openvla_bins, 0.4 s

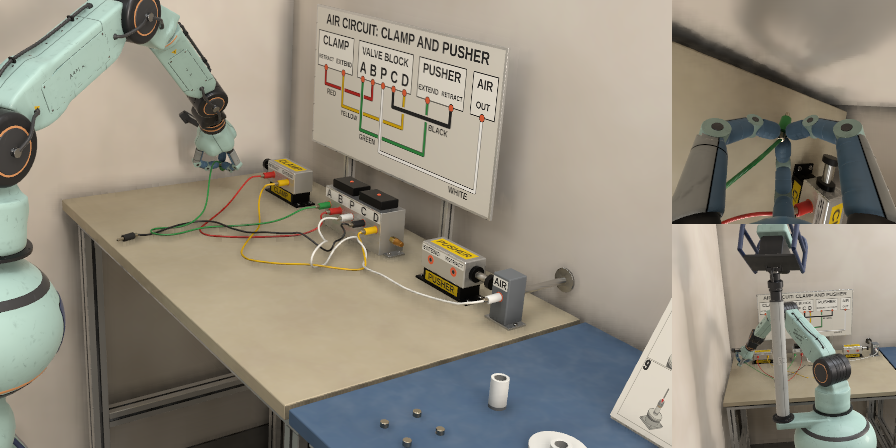R -269 -139 2165, 2 53 84, 91 -36 20, 9, tips 0 -13 131, 9 6 132, -11 5 131. Base. Camera 671, 4 -94 -34

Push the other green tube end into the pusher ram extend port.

129 109 105 147 181 146 0 128 129 128 126 127 127 130 127 127 128 128 128
